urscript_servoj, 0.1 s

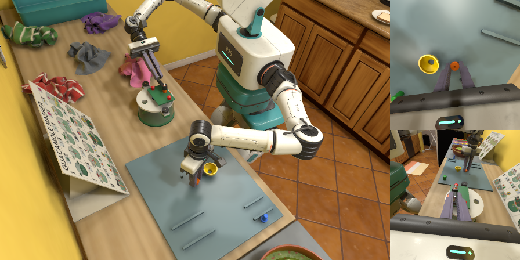R joints 116 50 -120 98 -8 56 -86, 438 -56 157, -15 89 -43, 99 16 0, 10. L joints 113 68 -110 98 -81 90 -26, 448 391 28, 0 0 -100, 83 57 0, 24. Torso joints 292. Base. Camera 696 851 893, -29 -59 -75, -92 39 6
servoj([2.0313, 0.8803, -2.0982, 1.7161, -0.1372, 0.9762, -1.5079]) # right
rq_move(235) # right
servoj([1.9682, 1.1794, -1.9140, 1.7133, -1.4168, 1.5787, -0.4618]) # left
rq_move(207) # left
set_torso([0.292])
set_base([0.000, 0.000, 0.0000])

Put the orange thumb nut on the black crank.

servoj([2.0307, 0.8802, -2.0982, 1.7150, -0.1369, 0.9770, -1.5086]) # right
servoj([2.0412, 1.1433, -1.8828, 1.7011, -1.3641, 1.6643, -0.3675]) # left
rq_move(255) # left
set_base([0.000, 0.000, 0.0004])
